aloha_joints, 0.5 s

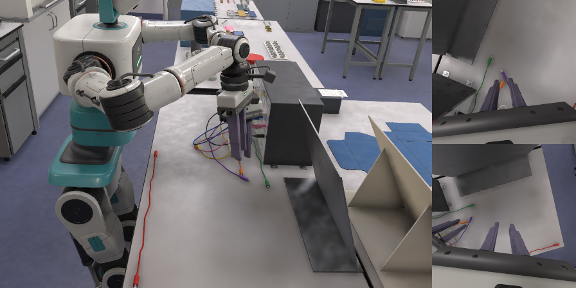R joints 114 63 -96 110 -82 98 -109, 441 -320 1072, 13 -6 -99, -42 -91 0, 30. L joints 98 -5 -103 72 99 -68 17, 479 -129 943, 11 -18 -98, -86 -51 0, 26. Torso joints 383. Base. Camera 323 -1235 1593, 6 87 -48, 100 -3 5
[1.716, -0.081, -1.803, 1.260, 1.726, -1.185, 0.291, 0.21, 1.984, 1.105, -1.680, 1.920, -1.439, 1.706, -1.900, 0.23, 0.383, 0.000, 0.000, 0.000]

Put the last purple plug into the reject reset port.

[1.643, -0.125, -1.845, 1.203, 1.669, -1.137, 0.358, 0.18, 1.984, 1.105, -1.680, 1.921, -1.439, 1.706, -1.899, 0.23, 0.383, 0.000, 0.000, 0.000]
